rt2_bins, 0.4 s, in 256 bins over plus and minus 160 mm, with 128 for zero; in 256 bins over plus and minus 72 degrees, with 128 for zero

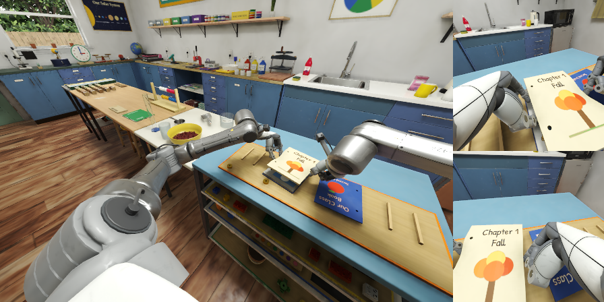R 661 58 60, 7 49 -87, 84 -50 -21, 0, tips 22 48 87, 19 51 134, 6 47 81, -11 36 72. L 687 213 61, -6 -50 -87, -99 12 0, 18, tips 15 -26 134, 16 -75 135, 7 -47 80, -10 -35 73. Base. Camera 124 57 488, 63 50 -60, 62 -78 0

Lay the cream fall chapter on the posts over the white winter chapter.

0 128 134 117 128 128 127 255 128 128 128 128 128 128 128 128 128 128 128 128 128 134 117 128 128 128 210 128 128 128 128 128 128 128 128 128 128 128 128 128 128 128
